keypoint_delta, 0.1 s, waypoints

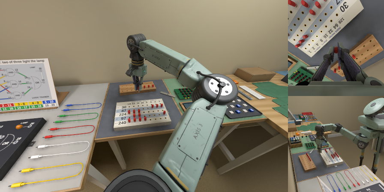R -32 339 491, 0 100 1, -82 -1 57, 9. Base. Head -8 40. Camera 461, 0 64 77, 100 0 0

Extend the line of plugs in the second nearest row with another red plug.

R539505438493501504505501493 B500500500 E500499
